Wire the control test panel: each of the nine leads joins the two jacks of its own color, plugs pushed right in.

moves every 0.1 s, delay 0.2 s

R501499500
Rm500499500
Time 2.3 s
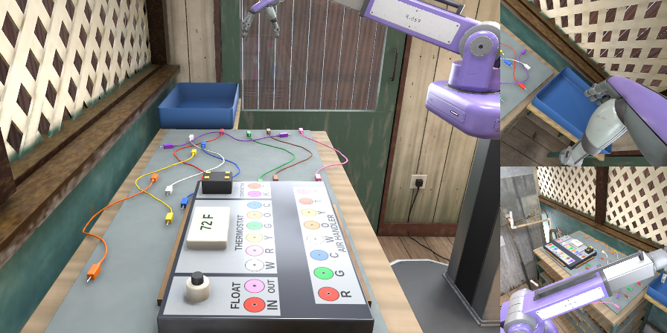C523 R504536624500600500400500497093t515490622i521603619m504605623r487605619l472601598e552494617

Ri498500500m500485501r500493502l500498501
Ri496500500m500461494r500464501l501481507
Ri495500500m501442477r501441485l504457503
Rm502447465r503437465l509439482
Rm502468470r505459461l509450468
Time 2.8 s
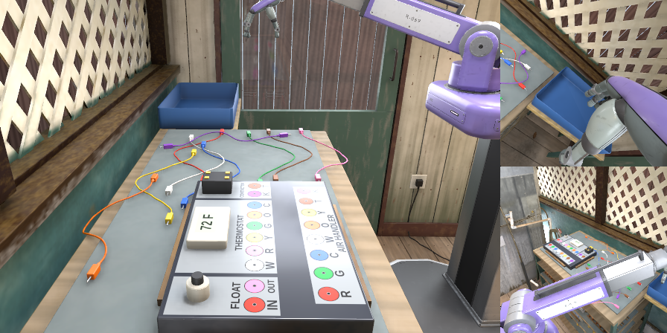C523 R504536624500600500400500497087t515490622i519603619m504580622r487585623l472592603e552494617

Ri499500500r503482470
Rm501496493r501497490l503491483
Rm500499497r500499497l502498494
Rr500499498 B502503500
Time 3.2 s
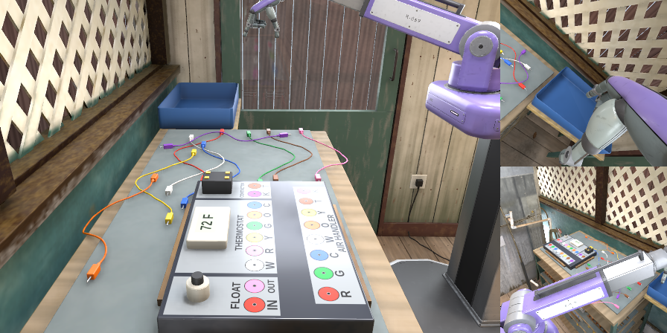C523 R504536624500600500400500497065t515490622i516603619m506537589r491532582l481534575e552494617

Rr500499496l501500498 B506513500
B511525500
Rr500500498 B517537499
B521545499
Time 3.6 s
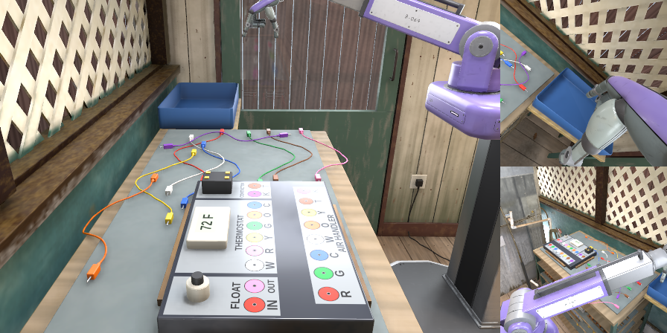C523 R502536622500600500400500497065t515490622i516603619m506536587r491531580l482533571e551494615

Rr500500499 B524552499
B526555500
B526555500
B524553499
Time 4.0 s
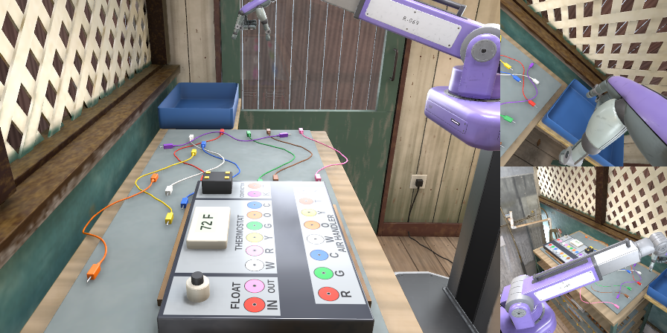C523 R494536601500600500400500497065t515490622i516603619m506536587r491532579l482533570e543494596

B522547499
B518539499
B513529500
B508517500
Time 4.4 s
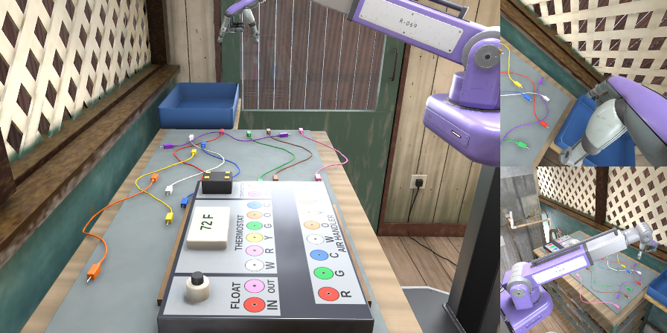C523 R484536578500600500400500497065t515490622i516603619m506536587r491532579l482533570e533494573

hold
hold
hold
hold
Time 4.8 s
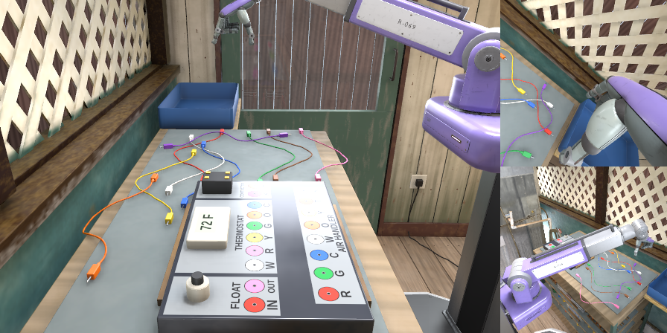C523 R481536572500600500400500497065t515490622i516603619m506536587r491532579l482533570e530494565

R499501495501500500500t500501500i500499500
R496503491t500505500i500496501
R492506483503500500500t500508500i499493502
R488510475504500500500t500510500i499491503
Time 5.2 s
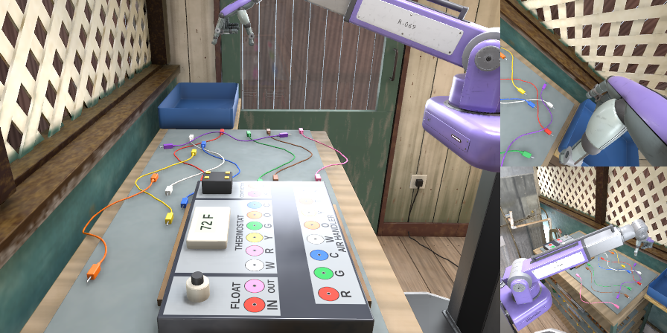C523 R481537571500600501400500497064t515490622i516603619m506536587r491532579l482533570e530494564

R483514465506500501500t500511500
R479517459507501501500t500511500i500494502
R478520455507501500500t500512500i500493501
R478521455507500500500t500510500i500491501
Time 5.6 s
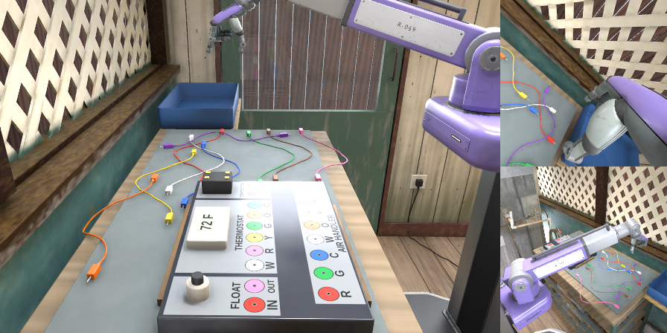C523 R475542560500600508400500497048t515502622i515594621m506536587r491532579l482533570e526498553

R478522456507500501500t500507500i500489501
R479524457507500501500t500505500i500491501
R479524457507500501500t500504500i500491501
R479525457507500500500t500504500i500490500
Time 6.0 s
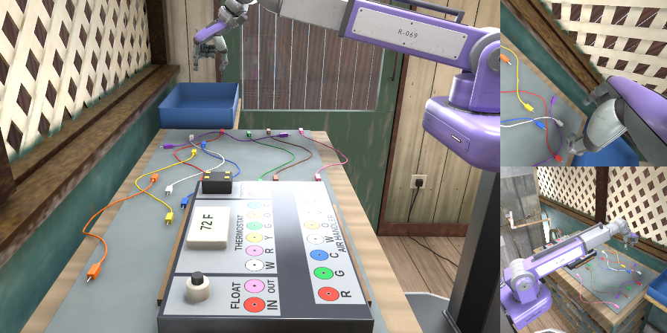C523 R465552541500598519400500498032t515513622i515583623m506536587r491532579l482533570e517506532

R479527458507501500500t500505500i500492500
R480526460506501501500t500506500
R480527460506500501500t500507500i500495500
R481528460506500500500t500507500i500495500
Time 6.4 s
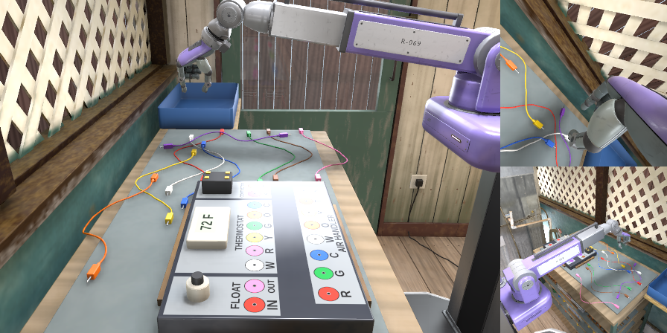C523 R456563523500596529400500499021t515518622i515572623m506536587r491532579l482533570e509516512

R481528461506500500500t500503500
R481529461506500501500t500504500
R481530462506500501500t501507498i501492499m500499499r500499498l500500499
R481531462506500500500t500503500i499500500m501500500r500500499l500500501
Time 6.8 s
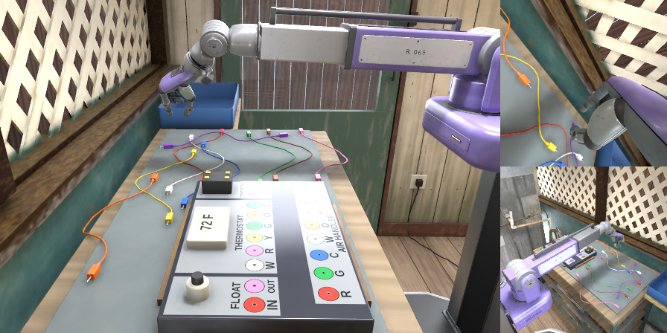C523 R447576506500593538400500500012t515525622i515568623m506536587r491532579l482533570e501527494

R481531463506500500500m501500500l500500501
R483531466505500500500m500500501l500500501
R487528473504500500500i500502500
R490522480503500501500
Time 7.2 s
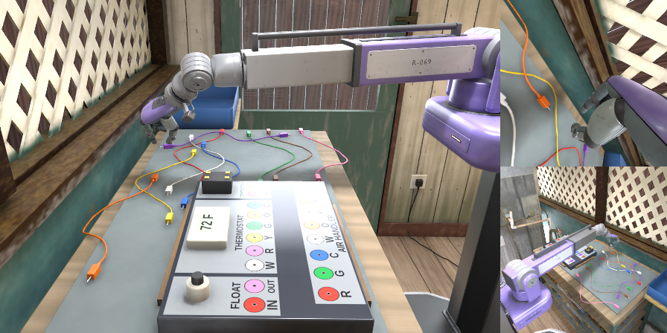C523 R438590490500589546400500500008t515528622i515566623m507536587r491532579l482532571e492540476

R495515489502500501500
R499508496
R501503500
hold
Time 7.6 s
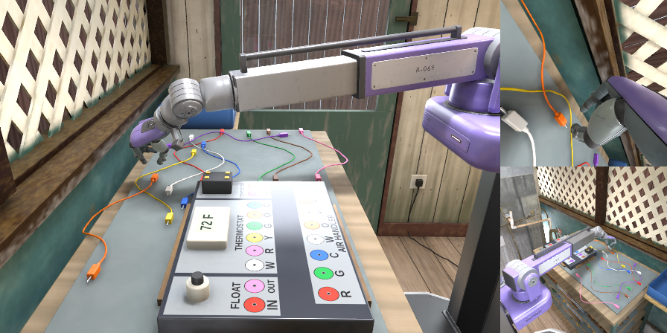C523 R434599482500586550400500500009t515528622i515567623m506536587r491532579l482532570e487551465

hold
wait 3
R502498501
R502497502
hold
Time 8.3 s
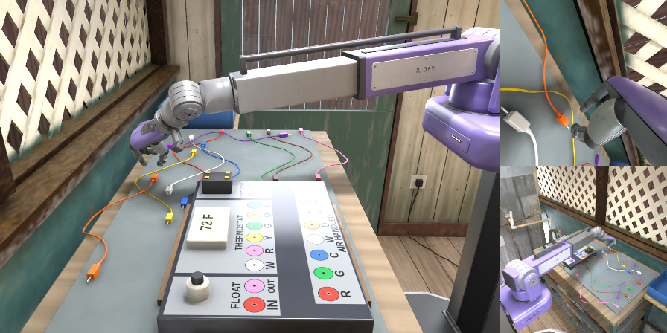C523 R434599482500586550400500500009t515528622i515567623m506536587r491532579l482532570e487551466

hold
hold
R501501500502500500500
R501504500506501500500
R501508500510502500500
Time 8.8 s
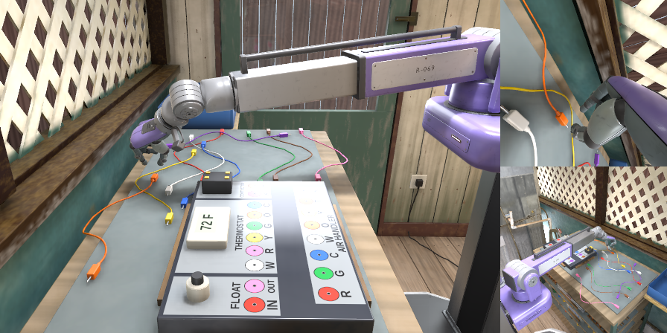C523 R434599482500586550400500500009t515528622i515567623m506536587r491532579l482532570e487551466

R500511501514502499500
R500513501517502499500
R501514500517502500500
R501513500514502500500
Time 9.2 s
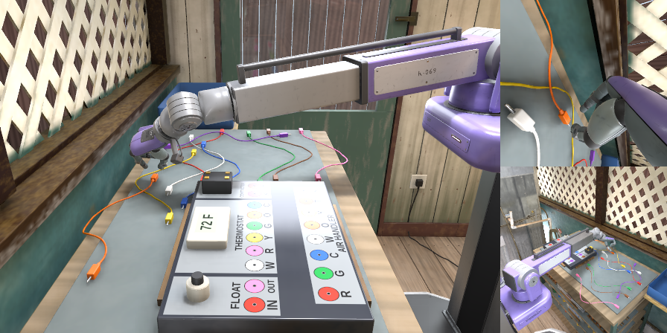C523 R435602483502579562400500502009t515528622i515567623m506536587r491532579l482532570e486557460

R501512500511501500500
R501511501507501500500
R501509501t500503499i500501500
R501505501501500500500t500506500i500498500
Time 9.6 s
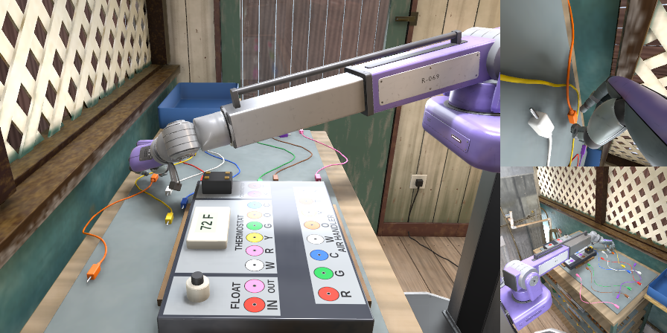C523 R434608483503564577400500505009t515528622i515567623m506536587r491532579l482532570e484568453

R501503501
hold
Rt501506500i500497500
Ri501496499
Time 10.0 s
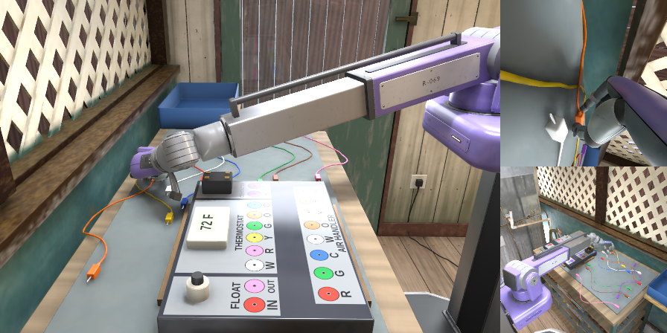C523 R435611483504561579400500505005t514531622i515566623m506536587r491532579l482532570e484571451

Rt502506499i501496499
Rt502507499
Ri500501500
Rt502506500i500502501
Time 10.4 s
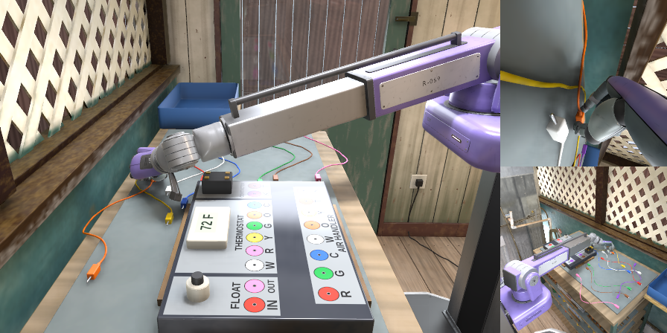C523 R434611483504561579400500505001t513534623i516564622m506536587r491532579l482532570e484571451

Rt502506500
Rt502506499
Rt502507499i500498500m500500499
Ri500496499
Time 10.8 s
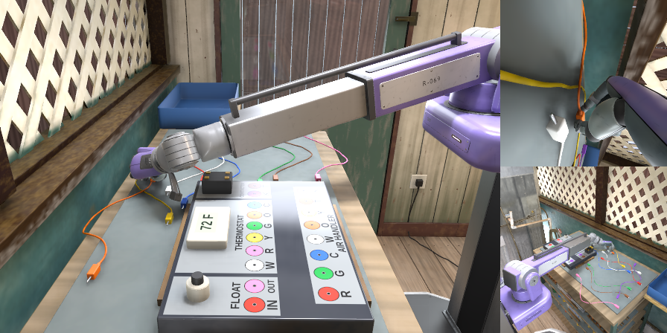C523 R435611483504561579400500505000t513537623i516565623m506536588r491532579l482532570e484571451

Ri500495499
Rt502505498i500499500
Rt503510495i501495499m500498498r500499498l501500499
Rt503515494i501491498m500498496r500499496l501499496
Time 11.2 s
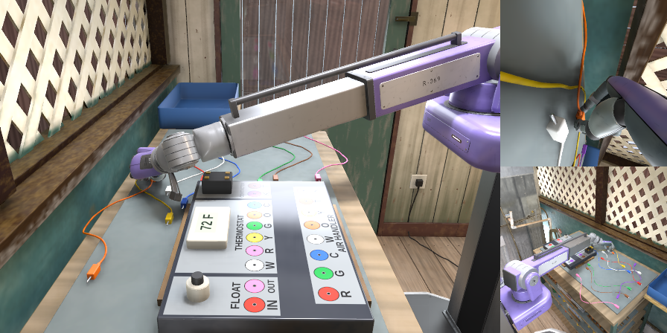C523 R435611483504561579400500505000t513538624i516563622m506537587r491532579l482532570e484571451

Rt504516493i502488497m500498496l502499496
Rt503515494m500498496r500499496l502499496
R501499501m500498496r500499496l502500496
R501496502498500500500t503514495m500498496r500499496l501499496
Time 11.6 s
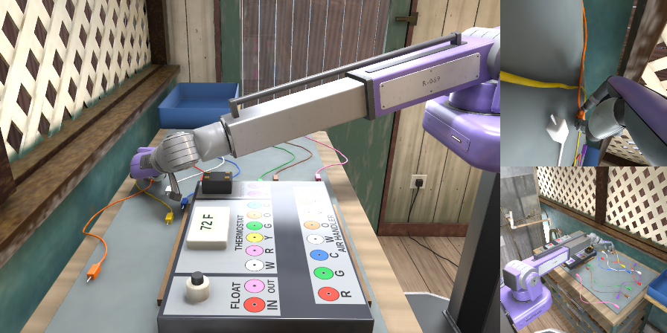C523 R434611483504561579400500505000t513540622i516563622m506537585r491531575l483531567e484571451

R502493501496500500500t502512496i501491498m500498496r500499496l501499496
R504488499493499500500t502508497i501494499m501498496r500499496l500499496
R508482495491498500500t501507498i500496500m501498496r500499496l500500498
R515477490489498501500m500499496r500500496
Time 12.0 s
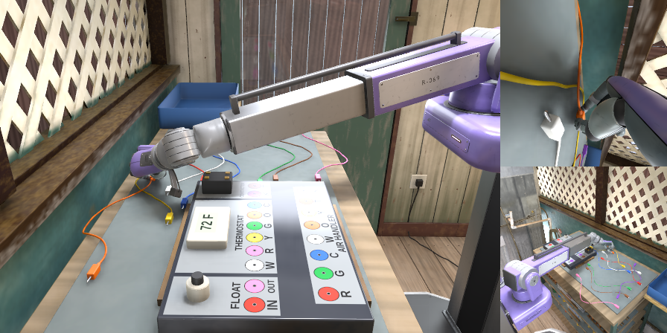C523 R435609482504566575400500505000t514540622i516563622m506536582r492529571l484530561e485567453

R521475485486498501500i500495499m500499496l500501501
R526475480485498500500m500499496l500501502
R528477478485498500500i501494499
R529479477484498500500t501508497i501492499m500498497r500500498
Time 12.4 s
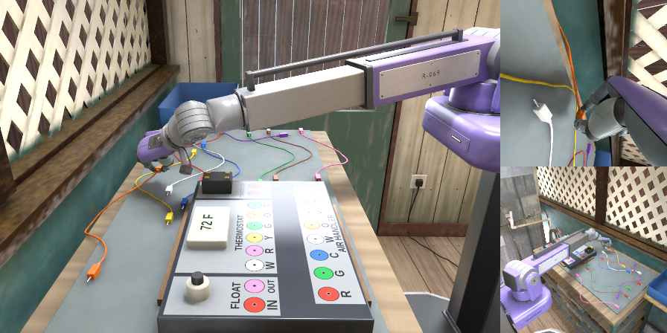C523 R441600477501577564400500502000t514540623i515564622m506535579r492529569l483531560e491558454

R528480478483498500500t501510496i501491498m500499496r500500497l501500500
R527482479482498500500t501511496i501490498m500499496r500500496l501500498
R526482481482498499500t502512495i502489497m500499496
R525483482483498499500t502513495i502488497m500499496r500500496l501500498
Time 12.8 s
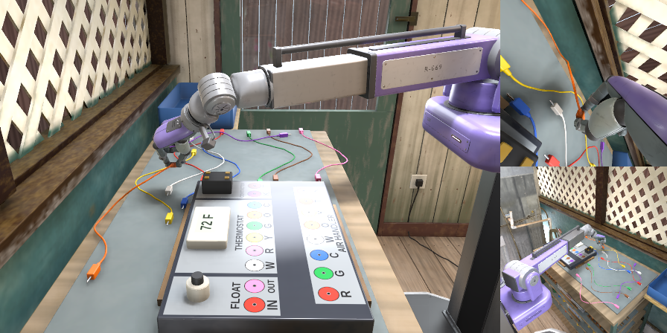C523 R453592466499590544400500499000t514540622i516563622m506534576r492529568l483531560e504545455

R525483481482497499500m500499496
R525484481482497499500r500500497
R524484481482498499500m501499497
R525487481482498499500
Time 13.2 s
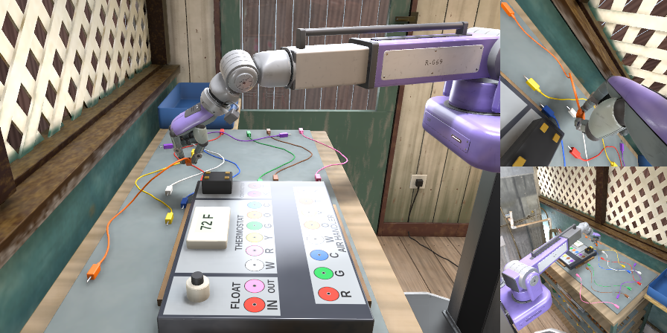C523 R464586456499598520400500495000t514540622i516563622m506533572r492529565l483531557e515536459

R525490481482497499500
R525494481482497498500
R525498482482498498500
R525501482482498498500
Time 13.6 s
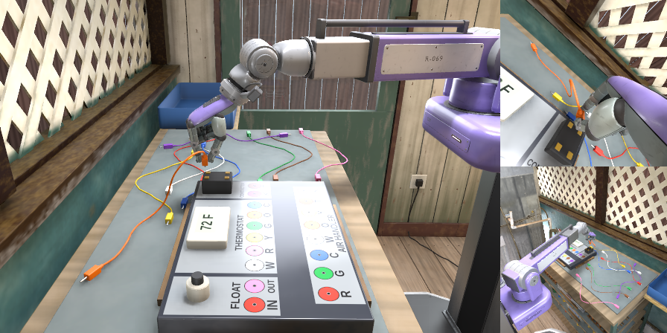C523 R474581447500600494400500491000t514540622i516563622m507533571r492529564l483531557e525532463

R524504482482497498500
R524507481482497497500
R524508481483497497500
R524509482483498497500
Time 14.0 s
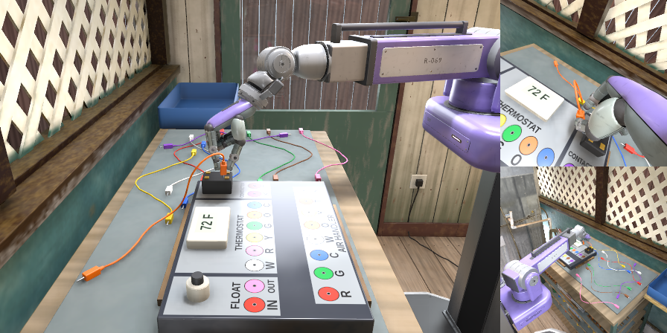C523 R485582438504595469401500487000t514540622i516563622m507533571r492529564l483531557e533535467

R522510483483498498500
R519512486486498498500
R515513489489498498500
R510512493492499498500t501510496i501489498
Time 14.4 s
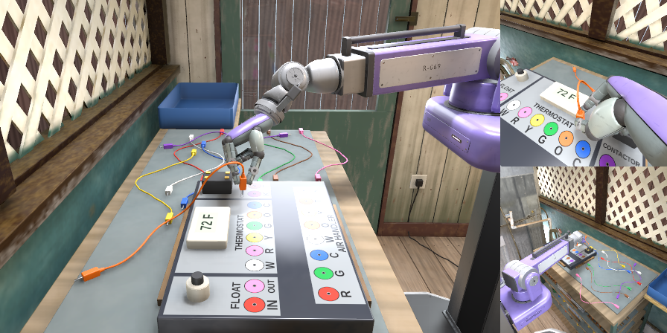C523 R495586429508585447401500484000t514540622i516563622m507533570r492529564l483531557e541542470

R506511497t501507498i501493499
R503508499498500500500t501505498i501494499m500500502r499501500l500500502
R501504500t501506498i501495499m499500504r499501501l500500504
Rm499500505r499500502
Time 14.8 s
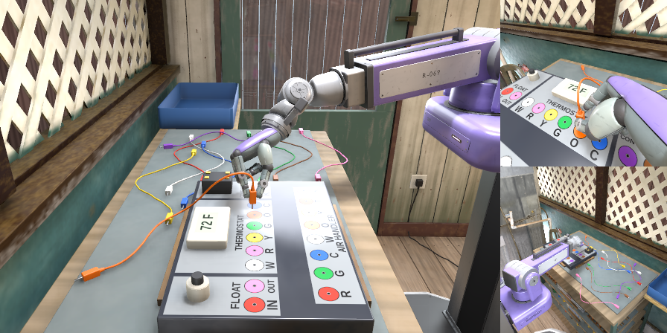C523 R499591425510579440401500483000t513539623i516563622m507533570r492529564l483531557e544549470

Rr500500502l501500504
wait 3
R501500501
hold
R500500501
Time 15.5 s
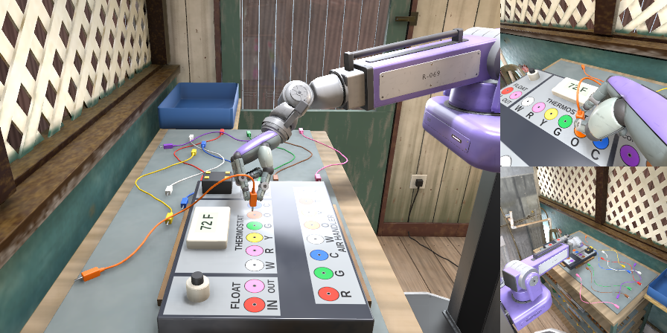C523 R499592425510579440401500483000t514539623i516563622m506533574r492529569l483531561e544550470

hold
hold
hold
R502501503499500498500
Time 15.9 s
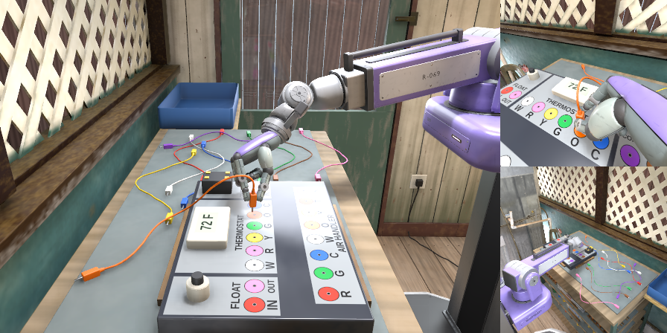C523 R498592425510579440401500483000t514539623i516563622m506533574r492529569l483531561e544551470

R503504504499500497500
R503505504
R502504502501499500500
R501502500507500501500
R501501498515500502500
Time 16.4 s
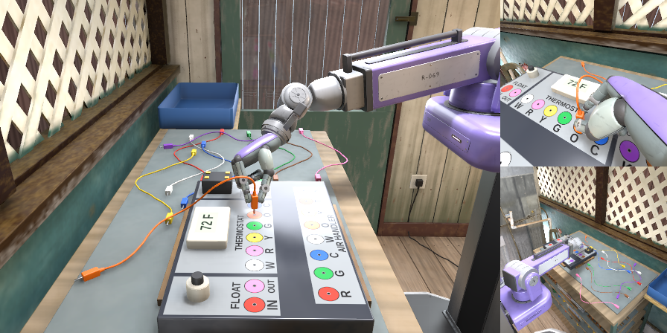C523 R499594426512578439401502483000t514539623i516563622m506533574r492529569l483531561e544552471

R501500497519500503500
R501499497520500504500
R501499498520500504500t500508497i500494499
R501500498518500503500t500510497i501493499r499500498l501500500
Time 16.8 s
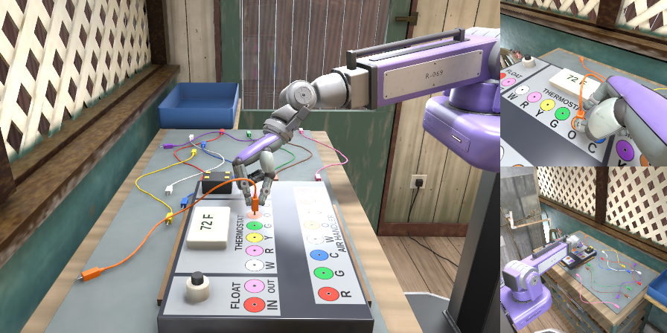C523 R499595426510588454401503483000t514539623i516563622m506533574r492529569l483531561e545548465

R501499499511500502500t500511496i501492498m501500499r500500496l501500499
Rt500512496i501490498m501500497l501500498
R501500501501500500500t501512495i502489497r500500496l500500498
Rt501508497i501492498r499500496
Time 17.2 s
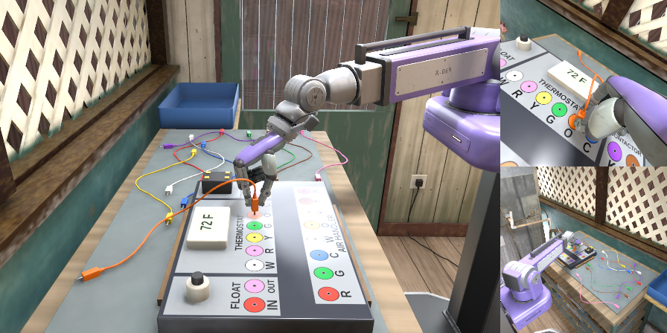C523 R500595425506597476401502484000t514539623i516563622m506533574r492529568l483531560e546544456

R500500501t501507498i501493499r499500498
Rt501506498i500495499m500500501l501500502
Ri500494499m500500503r500500501l501500503
Rt501507497i501492498
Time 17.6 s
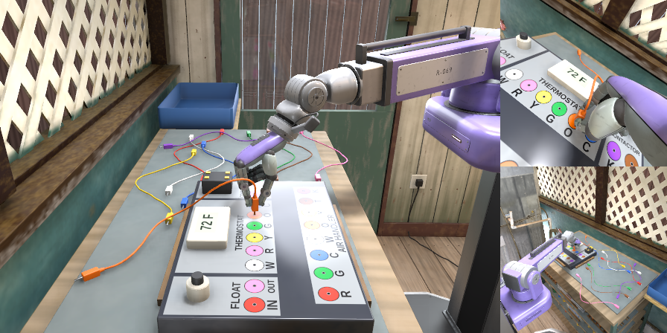C523 R500595425506597477401502484000t514540622i516563622m507533572r492529565l482531558e546544456

Rt500509497i501492498m500500501l501501502
R501500501500499501500t501514495i502486497
R501501501500495502500t502522490i503479493
R501503501499492502500t503525488i504475492m500499499r500500497l501500499
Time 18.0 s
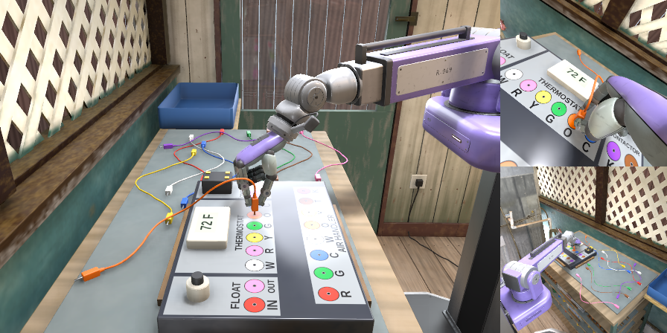C523 R500595425506597477401502484000t514539622i516563622m507533574r492529567l483530560e546544456

R501505501499491502500t504529485i505471489m500499498
R501507501499490502500t505532481i506468486r500500496l501500498
R501509502499490502500t506535479i506464483m500500498
R500509502500491501500t508538475i507460479
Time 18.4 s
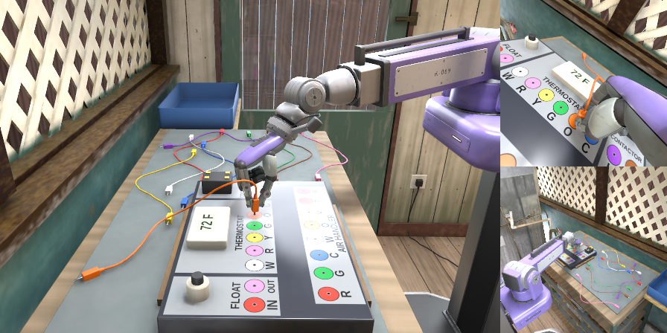C523 R500596425505597477403499475000t513540622i517562622m507533572r492529566l483531559e546545458

R500509501500491500500m500500498
R500509501500490500500t510539474i507461480
R499510501500490499500
R499510501501491499500
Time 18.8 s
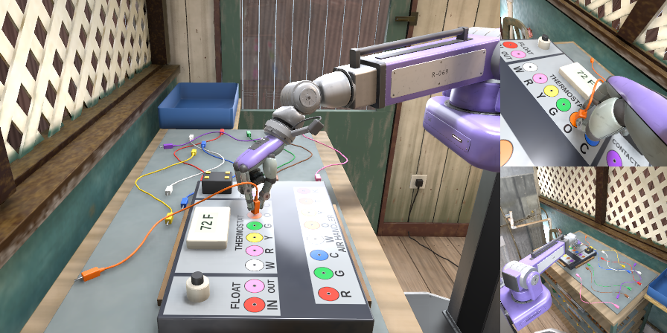C523 R500597425506597477408496462000t511542621i517562622m507533571r492529564l483531557e544547460

hold
hold
R500504501
R500502501t508532481i505466485
